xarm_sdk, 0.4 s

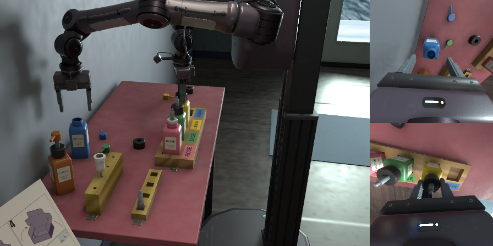R 314 -31 154, -1 0 -100, 20 -98 0, 43. L 652 165 183, 0 0 -100, -98 -18 0, 79. Base. Camera 227 1405 762, 5 -89 -45, -100 -6 1
right.set_servo_cartesian([313.6, -31.5, 153.6, 180.0, 0.4, 11.3])
right.set_gripper_position(331)
left.set_servo_cartesian([652.1, 164.9, 182.6, 179.8, -0.1, -79.7])
left.set_gripper_position(614)
base.move(0.0, 0.0, 0.0)

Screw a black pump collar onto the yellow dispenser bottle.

right.set_servo_cartesian([314.9, -30.7, 152.8, 179.8, 0.0, -40.3])
right.set_gripper_position(253)
left.set_servo_cartesian([652.1, 165.0, 182.6, 179.8, -0.1, -79.7])
